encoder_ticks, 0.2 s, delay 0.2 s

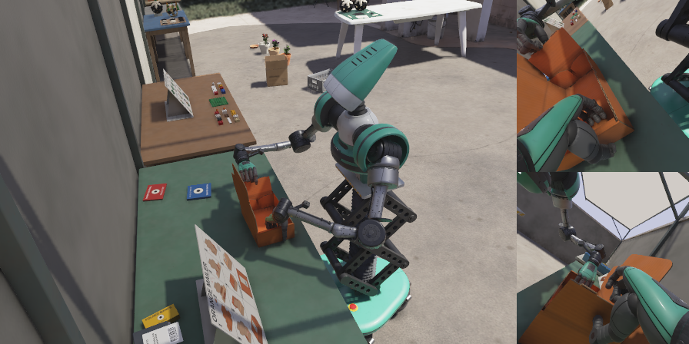R joints 28 34 -16 88 114 -83 -76, 454 -121 132, -5 66 -75, -2 75 66, 33, tips 16 13 108, 16 79 107, 6 44 75, -10 41 67, -21 39 60. L joints 33 41 -42 107 71 -75 -43, 406 95 19, -3 7 -100, -8 99 7, 46, tips 15 -16 125, 21 -77 125, 4 -77 125, -13 -78 121, -28 -80 109. Torso joints 253. Base. Camera 722 1332 1122, -16 -83 -53, -97 24 -8
2365,2438,1866,3052,3350,1104,1179,33,16,13,108,16,79,107,6,44,75,-10,41,67,-21,39,60,2423,2509,1571,3271,2852,1197,1559,46,15,-16,125,21,-77,125,4,-77,125,-13,-78,121,-28,-80,109,253,0,0,2048

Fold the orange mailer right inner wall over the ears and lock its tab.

2404,2419,1776,3125,3245,1185,1272,29,15,17,106,16,79,108,6,44,75,-9,40,67,-21,39,59,2425,2501,1555,3251,2836,1192,1559,55,15,-17,125,22,-82,126,3,-90,128,-13,-78,121,-28,-80,109,253,0,0,2048
